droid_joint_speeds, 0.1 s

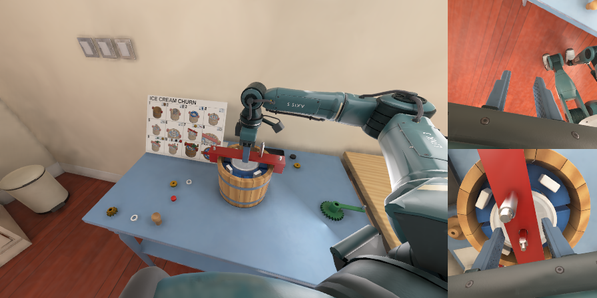R joints 92 55 -93 99 -89 89 -9, 475 -278 193, 1 0 -100, -80 60 -1, 55. L joints 122 69 -101 111 107 -104 17, 387 331 331, 0 0 -100, -44 -90 0, 34. Torso joints 363. Base. Head -23 39. Camera 108 -33 562, 72 -30 -63, -39 -92 0

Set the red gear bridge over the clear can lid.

[0.15, 0.02, 0.09, -0.01, 0.11, 0.20, -0.03, 0.49, 0.00, 0.01, 0.00, 0.01, 0.00, 0.00, 0.00, 0.69, 0.000, 0.000, 0.000, 0.00, 0.00, 0.00]
